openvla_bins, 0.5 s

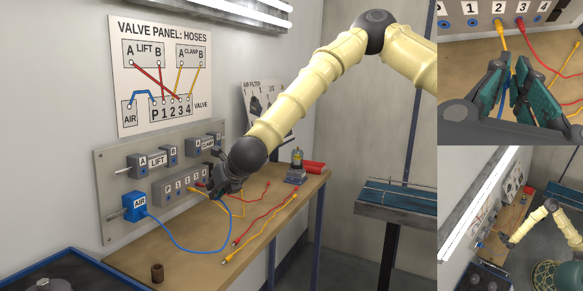R -11 130 903, -35 47 81, 89 -11 45, 11. Camera 485, 0 -97 -24

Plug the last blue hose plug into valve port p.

86 131 110 152 62 133 0
